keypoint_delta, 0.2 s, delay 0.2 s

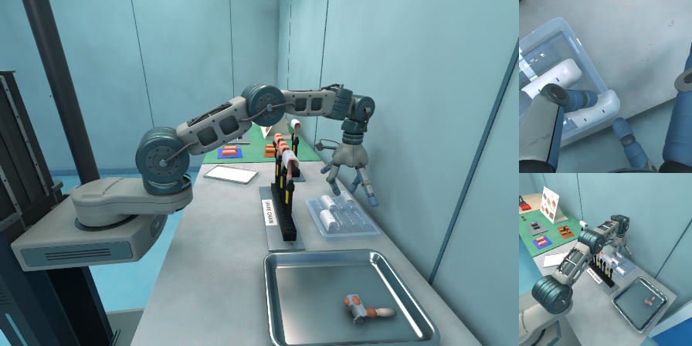R 280 369 715, 0 100 0, 94 0 35, 36, tips 0 -27 158, 124 0 138, 0 27 158, -124 0 138. Base. Camera 435, 0 40 92, 100 0 0

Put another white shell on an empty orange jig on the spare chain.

R500513501505501500495500499t500500500i500500500m500500500r500500500 B500500500
